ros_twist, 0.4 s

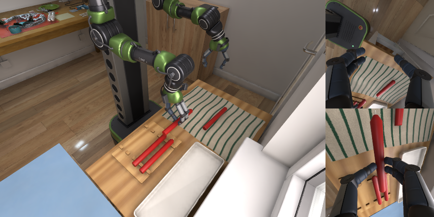R 458 -178 71, 38 -1 -93, 93 1 37, 15, tips 0 -15 144, 12 17 146, -12 17 146. L 370 214 112, 0 0 -100, 89 45 0, 66, tips 0 42 145, 12 -40 146, -12 -40 146. Base. Camera 733 -570 626, -47 51 -72, 72 69 2

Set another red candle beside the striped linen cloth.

right_twist: {linear: {x: 0.069, y: 0.256, z: -0.012}, angular: {x: 0.00, y: -0.01, z: -0.04}}
right_gripper: {position: 0.000}
right_thumb: {thumb_x: 0.000, thumb_y: 0.000, thumb_z: 0.000}
right_index: {index_x: 0.000, index_y: 0.000, index_z: 0.000}
right_middle: {middle_x: 0.000, middle_y: 0.000, middle_z: 0.000}
left_twist: {linear: {x: 0.000, y: 0.000, z: 0.000}, angular: {x: 0.00, y: 0.00, z: 0.00}}
left_gripper: {position: 0.066}
left_thumb: {thumb_x: 0.000, thumb_y: 0.000, thumb_z: 0.000}
left_index: {index_x: 0.000, index_y: 0.000, index_z: 0.000}
left_middle: {middle_x: 0.000, middle_y: 0.000, middle_z: 0.000}
cmd_vel: {linear: {x: 0.000, y: 0.000}, angular: {z: 0.000}}
